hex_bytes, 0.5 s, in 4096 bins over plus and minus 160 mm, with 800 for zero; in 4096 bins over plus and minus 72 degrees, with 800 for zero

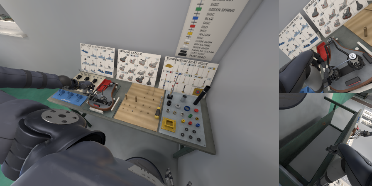R 234 744 -11, 52 30 80, -86 22 47, 96, tips 15 -12 123, 21 106 124, 4 106 125, -13 107 122, -28 104 102. L -361 526 464, 0 100 0, -25 0 -97, 5, tips 17 -32 106, 18 -59 108, 6 -44 64, -9 -41 57, -22 -41 52. Head 32 49. Camera 1447, 0 75 66, 100 0 0

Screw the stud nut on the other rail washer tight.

8008007FF80080080000080080080080080080080080080080080080080080080080180B7F08058096B1F3C80180080C8008008008007FE83D7FF80E83980280E82B800800
